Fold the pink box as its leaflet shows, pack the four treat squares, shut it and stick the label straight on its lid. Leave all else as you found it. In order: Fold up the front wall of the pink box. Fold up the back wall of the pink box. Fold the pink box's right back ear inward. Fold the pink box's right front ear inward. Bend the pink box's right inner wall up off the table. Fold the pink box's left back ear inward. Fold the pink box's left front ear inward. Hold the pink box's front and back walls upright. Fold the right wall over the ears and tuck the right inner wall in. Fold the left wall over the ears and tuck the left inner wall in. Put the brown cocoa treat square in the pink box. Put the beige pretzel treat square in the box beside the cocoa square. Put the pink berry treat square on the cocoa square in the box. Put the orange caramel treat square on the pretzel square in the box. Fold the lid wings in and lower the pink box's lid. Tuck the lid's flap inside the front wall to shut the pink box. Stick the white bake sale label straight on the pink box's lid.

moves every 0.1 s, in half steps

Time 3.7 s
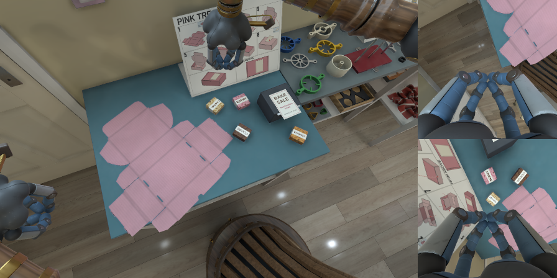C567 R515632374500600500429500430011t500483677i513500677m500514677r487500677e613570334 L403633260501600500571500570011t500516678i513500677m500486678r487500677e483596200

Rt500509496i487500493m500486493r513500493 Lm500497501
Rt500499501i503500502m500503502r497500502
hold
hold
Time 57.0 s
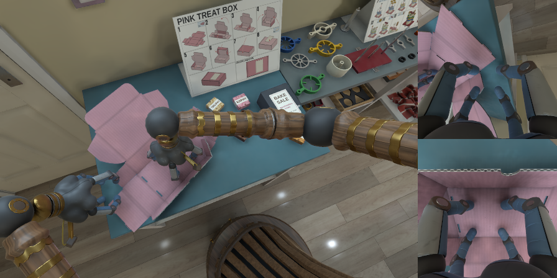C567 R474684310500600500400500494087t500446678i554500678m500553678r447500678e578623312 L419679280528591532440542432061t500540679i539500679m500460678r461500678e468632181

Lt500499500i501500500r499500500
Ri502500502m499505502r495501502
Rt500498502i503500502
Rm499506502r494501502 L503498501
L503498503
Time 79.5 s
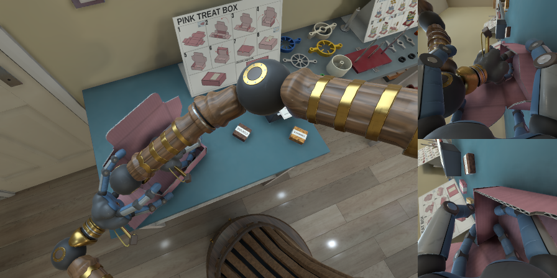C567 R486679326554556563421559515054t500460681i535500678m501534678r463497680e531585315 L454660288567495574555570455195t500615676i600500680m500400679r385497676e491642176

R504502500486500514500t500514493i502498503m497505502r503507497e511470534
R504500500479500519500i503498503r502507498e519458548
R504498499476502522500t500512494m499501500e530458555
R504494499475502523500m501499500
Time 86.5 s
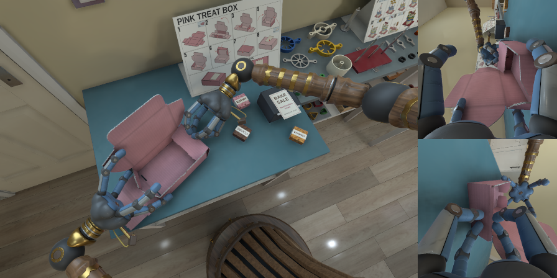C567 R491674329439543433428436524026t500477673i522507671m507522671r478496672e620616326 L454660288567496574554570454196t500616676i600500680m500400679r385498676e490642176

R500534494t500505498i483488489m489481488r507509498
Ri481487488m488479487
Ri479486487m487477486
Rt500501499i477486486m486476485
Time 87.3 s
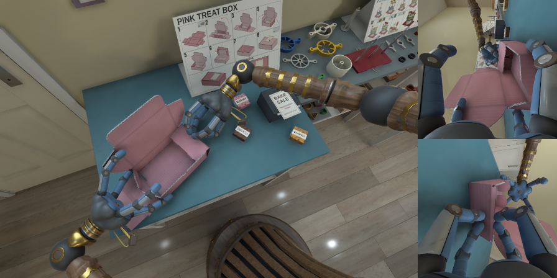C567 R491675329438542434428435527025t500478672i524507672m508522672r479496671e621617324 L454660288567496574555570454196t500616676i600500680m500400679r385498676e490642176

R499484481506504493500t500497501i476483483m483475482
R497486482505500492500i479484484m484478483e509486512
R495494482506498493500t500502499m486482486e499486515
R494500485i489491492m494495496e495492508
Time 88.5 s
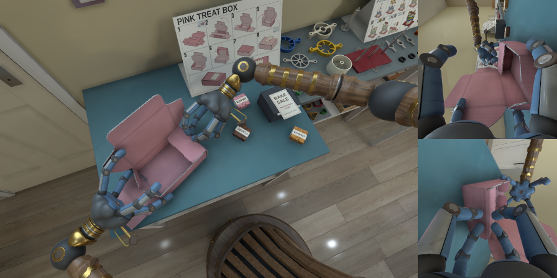C567 R490671327439548437426438525037t500470674i529502674m503527673r473500673e625614326 L454660288567496574555570455196t500616676i600500680m500400679r385498676e491643176

R500500496t500486505i512498504m498513505r479501507
Rt500488504i505498502r483501505
Rt500491503m499503502r489501503
R500502496497498503500m499502501r494501501
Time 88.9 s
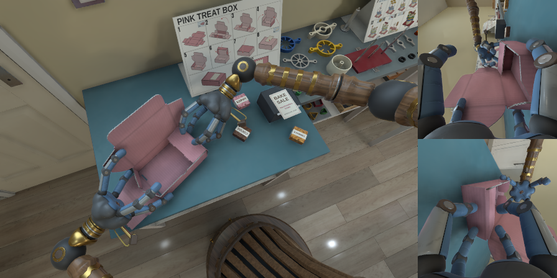C567 R490671326439548437425438525065t500455680i541501678m501540678r451501681e625614326 L455660288567496574555570455196t500616676i600500680m500400679r385498676e491643176

R499508496488498513500r499501500
R497512497481498518500t500501500m500501500r502501500
R498508494485498512500t500504499i499499500m500499500r504500499
Rt500509497i494499498m500494498r510499497
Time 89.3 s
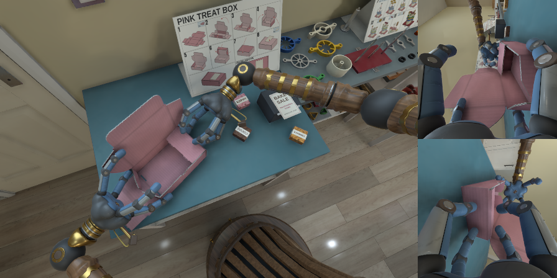C567 R490672327436536432431434530067t500454680i541500679m500541679r450502680e621619322 L454660288566496575555570455196t500616676i600500680m500400679r385498676e491643175

Rt500511496i490500496m500489496r515498495
Ri492500497m500492497
R498502494t500504499i498500500m500498499r505499499
R499510496t500496502i509500503m500509503r496500503
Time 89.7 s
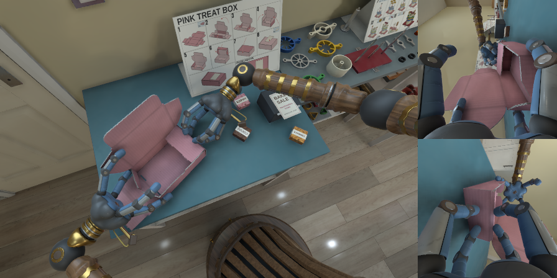C567 R490673327436536432431434530050t500462677i533500676m500532676r464500676e621619322 L454660288566496575555570455196t500616676i600500680m500400679r384498675e491643175

R499518496t500495502i511500504m500510503
R500516496t500495502i507500502m500507502r495500502
R500508494m500503501r495500502
Rt500498501
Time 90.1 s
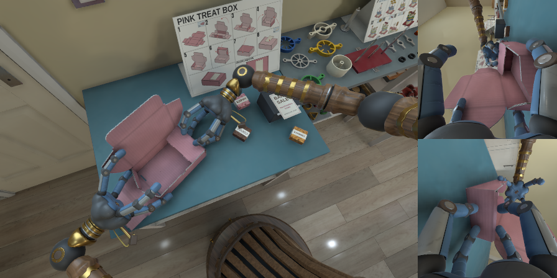C567 R490676327436536432431434530064t500458679i542501679m501541679r460500678e620620321 L454660288566496575555571455196t500616676i600500680m500400679r384498675e491643175

Rr496500502
R501498497m498501500 L501498497500500500500
Ri500498500
Rt500500499m498500500
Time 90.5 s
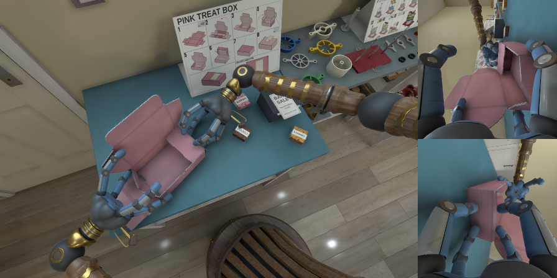C567 R490676327436536432431434530066t500456680i542501679m501542679r457500680e620620321 L454660288566497575554571455196t500616676i600500680m500400679r384498676e491643175

Rt500501499r499500500
Rt500502499
R499504496
R497512497502500499500t500501500m498500500
R497518497r500501500
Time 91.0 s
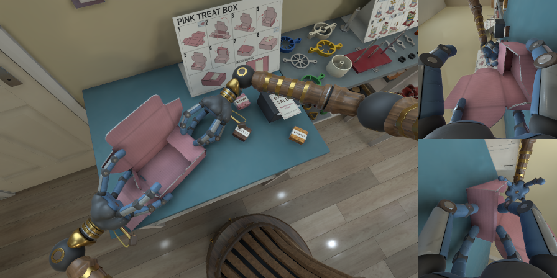C567 R490676327436536432431434530065t500458679i544501679m502543679r457500679e619620321 L454660288566497575554571455196t500616676i600500680m500400679r384498675e491643175

R499520496504500499500i498497500m496498500
R499518496
R499514498501500497500i495495499m493496500r499499500
Ri493494498m492494499
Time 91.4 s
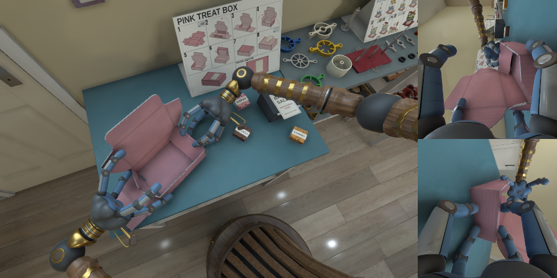C567 R490678327436537432431434529068t500458679i547503680m504546680r459501679e619620321 L454660288566497575554571455196t500616676i600500680m500400679r384498675e491643175

Ri492493498
Ri491492498m491493498r498498501
Ri490492498m490492498 Lt500499501r502501501
Ri489491498m489492498 Lt500499500r501500500
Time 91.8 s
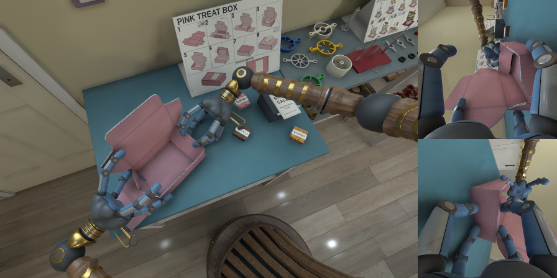C567 R490678327436537432431433529067t500458679i546503680m504545680r459501679e619620321 L454660288566497575554571455196t500616676i600500680m500400679r384498675e491643175

Ri489491497m488491498 Lt500501500i501500500m500499500r499500499
Ri488491497m488491497r498498501 Lt500501499i502500500m500498500r498501499
Ri487490496m487490497 Lt500502499i503500500m500497500r498501499
Ri487490496m487490497r498498501 Lt500502499i503500500m500497500r497501498
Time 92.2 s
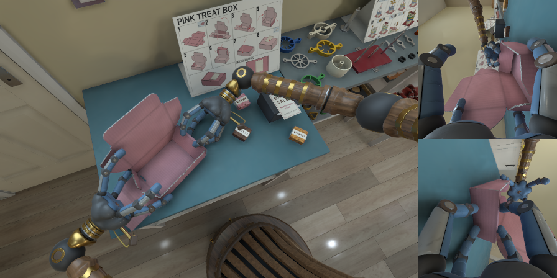C567 R490678327436537432431433529066t500458679i545501680m502544680r459500679e618620321 L454660288566497575554571455196t500618675i602500680m500398679r381497674e491642175

Ri487491496m487490497 L500500500t500505497i512500497m500488498r493502495
Ri487491496 Lt500511492i519500492m500481492r486503489
Ri486490496m487490496r498498501 Lt500509492i518500490m500482490r483503487
R500512496m487490496 Lt500502497i512500493r490502493
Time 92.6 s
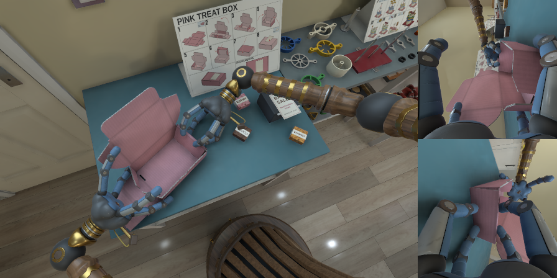C567 R490678327436537433431433529065t500458679i543500679m501542679r458500679e619620321 L454660288566496575555571455196t500628668i619500673m500381673r370500665e491642176

Ri487492496 Lt500498501i506500496r499500499
Rr498498501 Lt500497502m500498499r501500501
L499496496r502500501
Rr498499501 L495490493r502500502
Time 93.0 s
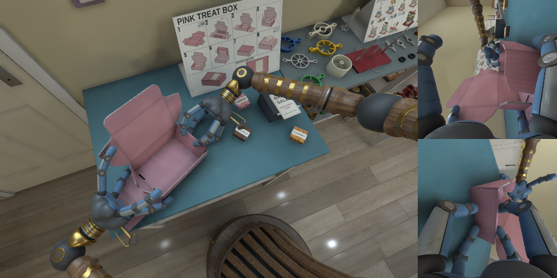C567 R490678327436537433431433529064t500458679i541498679m499541678r458500679e619620321 L454660288566496575555571455196t500625669i625500669m500375669r370500665e491642176

Ri489494496 L488486485r502500501
Ri490495496 L476488471
Ri491495496 L464490456r504500503
Ri492496497m492492498 L452490443i498500501m500502501r502500502
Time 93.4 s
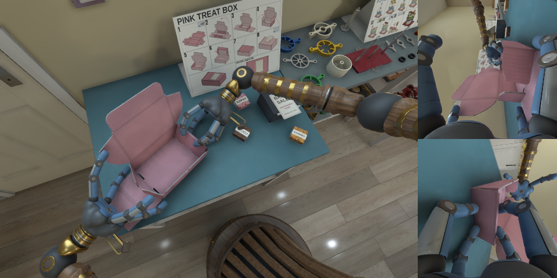C567 R490678327436538433431433528063t500459679i539498678m497541678r458500679e619620321 L449657282566496575555571455196t500625669i625500669m500375669r373500667e489642174

Ri493496497 L448492437r501500501
Rt500500501m494493498 L448492437r501500500
Ri495497498 L456488446495502504500
Ri496497499m496494498 L471480464484502515500
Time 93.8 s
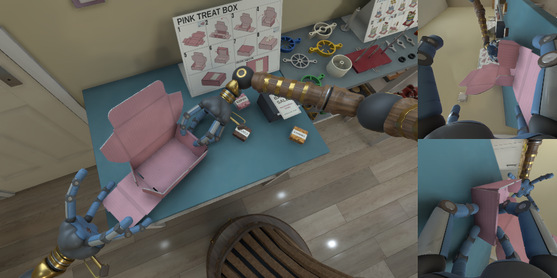C567 R490678327436538433431434528062t500459679i538498677m496541679r459501679e619620321 L438655269566498575554570454196t500625669i623500670m500377670r375500669e485641172

Ri497498499m497494498r497497501 L486474480475502523500
Rt500499500i499499500 L496474491472502526500
Ri501501500m498497498r495495501 L504480500473502525500
Ri502502501m499498499 L513486510478502521500t500497503i497500503m500504503r503500503
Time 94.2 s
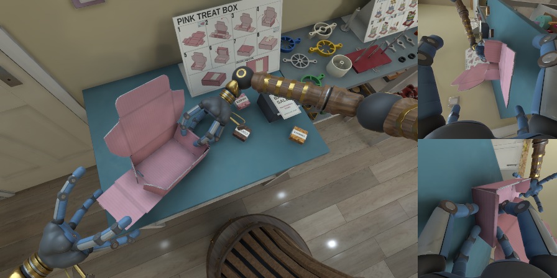C567 R490679327436538433431434528060t500459679i536496677m494538678r460502679e619620321 L436652267565525572541568440196t500625669i623500670m500377670r375500669e484641171

Ri503502501m500499499r494495501 L510494509t500491506i491500506m500509506r508500506
Ri504503502m501499500 L505498502t500489507i489500507m500511507r511500507
Rt500499499i504502501m502499499r494494501 L502500499500500500500t500489506i487500506m500512506r512500507
Rm502499500r493494502 Lt500492504i489500503m500511503r511500505
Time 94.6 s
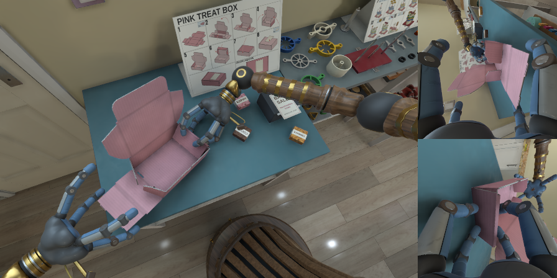C567 R490679327436538433431434528062t500459679i540499679m497540678r460502678e619620321 L438651268564532570537567436196t500613676i612500677m500388677r385500676e485641171

Lt500493502i490500502m500510502r510500503
R501498497500500500500m501498500r492494502 Lt500507497i489500501m500511501r509500502
Rr492493502 Lt500509495i487500500m500513500r512500500
Lt500508496i488500500m500512500r512500500
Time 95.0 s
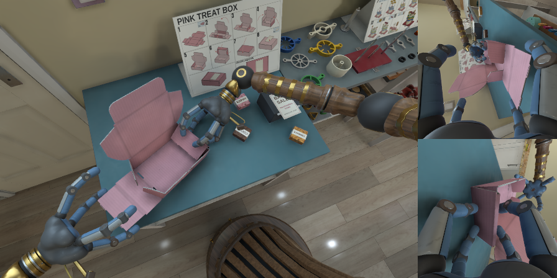C567 R489678327436539434431433527063t500458678i542500679m500541679r458499679e620620321 L438651268564532570537567436194t500616675i597500679m500403679r398500679e485641171

Rt500501500m500499499r494496501 Li488500500m500511500r512500500
Rm500499500 Li488500500m500512500r512500500
Rt500501501 Li488500500m500512500r513500500
Rm500499500 Li488500500m500512500r512501500
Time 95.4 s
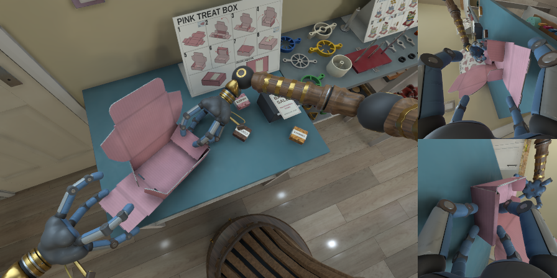C567 R490678327436539433431433527064t500458679i542500679m500541679r458499679e620620321 L438651268564532570537567436181t500618674i582500679m500418679r414499679e485641171

Rt500501500m500499500r495497501 Li488500500m500512500r513501500
R502506499 Li488500500m500512500r513501500
R504508499 Li488500500m500512500r512500500
R503510497m499499499 Li488500500m500512500r512500500
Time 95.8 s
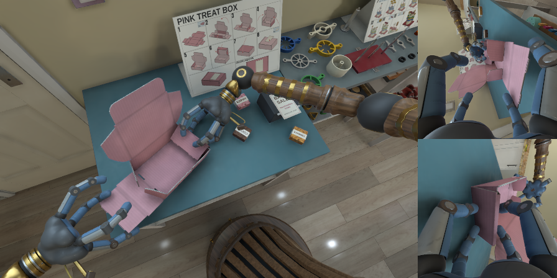C567 R490678327436539433431433527063t500458679i542500679m501542679r458500679e620620321 L438651268564532570537567436167t500618673i567500679m500432679r429500679e485641171

Li488500500m500512500r512500500
Rm498499499r494495500 Li488500500m500512500r512500500
Li488500500m500512500r512500500
Rr494494501 Li488500500m500512500r512500500
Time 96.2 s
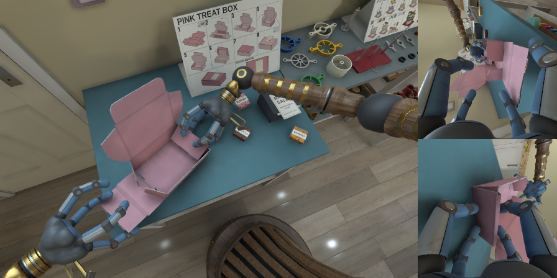C567 R490679327436539434431433527064t500459679i542500679m501542679r459501678e620620321 L438651268564532570537567436152t500619673i553500679m500447679r443500679e485641171

Rt500499500 Li488500500m500512500r512500500
Rr493493502 Li488500500m500513500r512500500
Li488500500m500513500r512500500
Rm498499500 Li487500500m500513500r512500500
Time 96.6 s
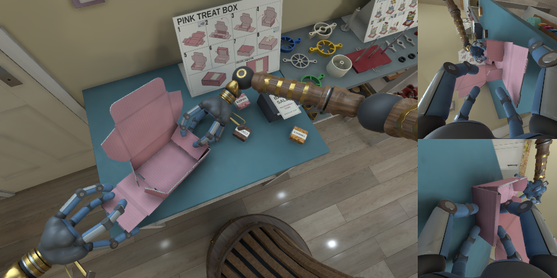C567 R490679327436539434431433527064t500459679i542500679m501542678r459501679e620620321 L438651268564532570537567436137t500619673i538500679m500462679r458500679e485641171

Li487500500m500513500r512500500
Rm497498500r493493501 Li487500500m500513500r512500500
Rr493492501 Li487500499m500514499r512500499
Ri499499501r493492502 Li493500499m500507499r513500499
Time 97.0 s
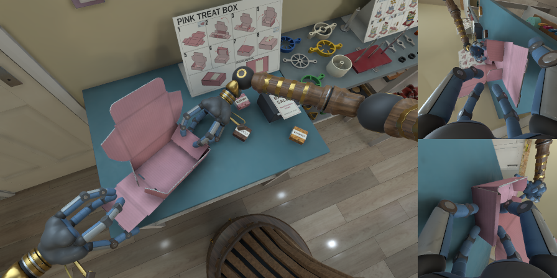C567 R490679327436539434431433527064t500458679i542500679m500542679r459501678e620620321 L438651268564532570537567436122t500619673i523500679m500477680r472500679e485641171

Li494500499m500506499r511500500
Lt500481505i499500499m500502499r499500499
Ri499499500r493492501 Lt500473505i499500499r497500499
Lt500476504i498500500m500502500r497500500
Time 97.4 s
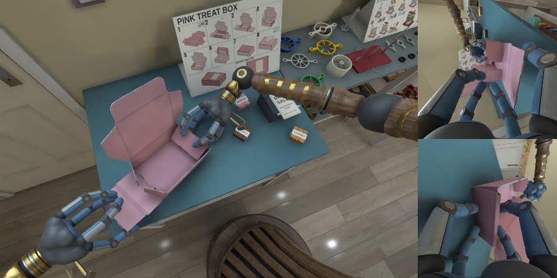C567 R490678327436539434431433527064t500458679i542500680m500542679r459501679e620620321 L438651268564532570537567436100t500602678i518500678m500483678r478500678e485641171

Ri499499499 Lt500487501i497500500m500502500r501500500
Rr493491501 Lt500493501i497500500r504500500
Rm499499500 Lt500495501r505500500
Lt500496500
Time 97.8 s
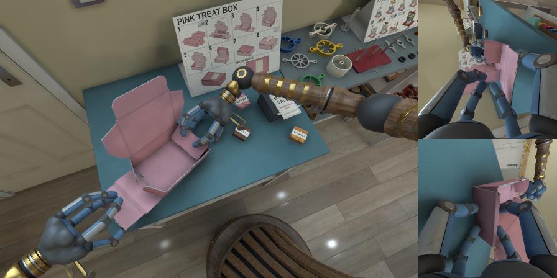C567 R490678327436539434431433527064t500458679i541500679m499541679r459501679e620620321 L438651268564532570537567436084t500587679i516500678m500484678r480500678e485641171

Ri500499499 Lr503500500
Lt500498500
Rr492491501 Lt500498500r502500500
hold
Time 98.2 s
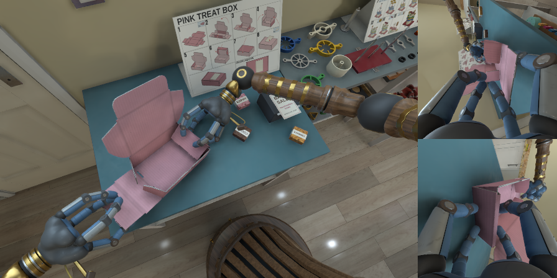C567 R490678327436539434431433527064t500458679i542500678m499541679r459501679e620620321 L438651268564532570537567436080t500584679i515500678m500484678r484500678e485641171

Rm500499500
hold
Ri500499500r492490501
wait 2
Ri500499501r492490502
Rm501500500
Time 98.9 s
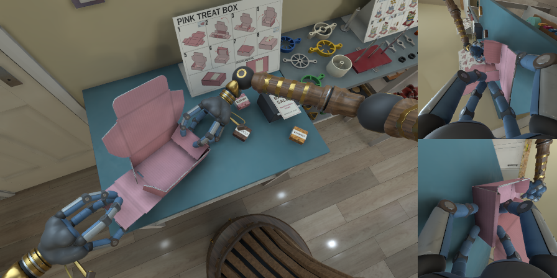C567 R490678327436539434431433527064t500458679i542500679m500541679r459500679e620620321 L438651268564532570537567436080t500584679i515500678m500484678r484500678e485641171

Rm501500500
Rr492490501
hold
hold
hold
Rt500501500
Ri499499499r491490501
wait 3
Rt500499500
Ri499500500r491489502
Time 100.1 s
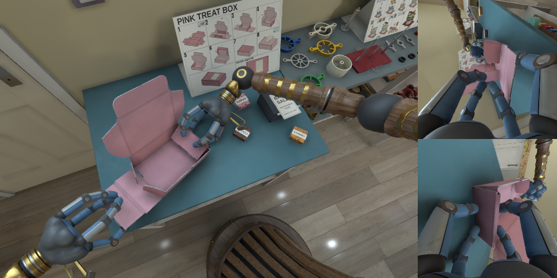C567 R490678327436539434431433527063t500459679i542500679m501541679r459500679e620620321 L438651268564532570537567436080t500584679i515500678m500484678r484500678e485641171

hold
hold
hold
Ri498499500
Rr491490501
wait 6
Ri498500499r491490501
hold
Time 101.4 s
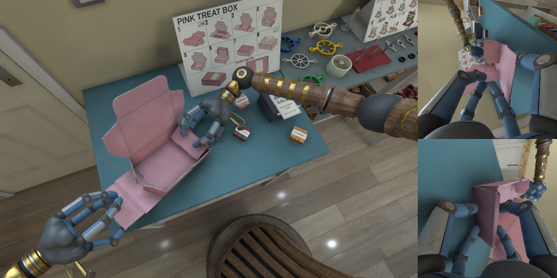C567 R490678327436539434431433527063t500458679i542500679m501541679r459500679e620620321 L438651268564532570537567436080t500584679i515500678m500484678r484500678e485641171

hold
hold
hold
Ri499499500
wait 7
Ri499498500
hold
Ri500498500
Rr490490501
hold
hold
hold
hold
Rr490490502
hold
L499502498
L495512493
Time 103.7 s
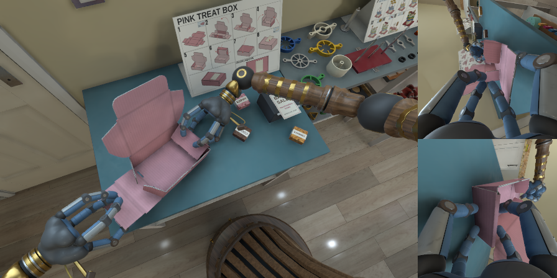C567 R490678327436539434431433527063t500458679i542500679m501541679r458500679e620620321 L438652268564532570537567436080t500584679i515500678m500484678r484500678e485641171

Ri499499499 L490524485
L482536475498500501500
Rm499500500 L472538468497500503500
L463520459492500507500t500493500i501500501m500499501r499500501
